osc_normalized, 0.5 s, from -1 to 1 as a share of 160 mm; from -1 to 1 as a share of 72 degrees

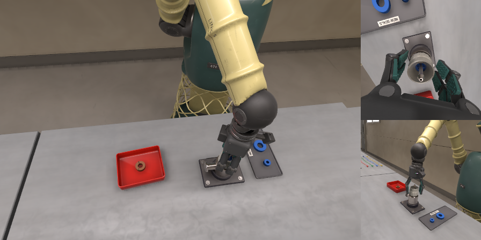R 646 112 963, 1 0 -100, 99 -11 1, 69. Base. Camera 931 20 1498, -57 -13 -81, -26 96 4

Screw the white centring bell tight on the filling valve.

[-0.005, 0.003, 0.002, -0.005, -0.006, 0.780, -0.23, 0.000, 0.000, 0.000]
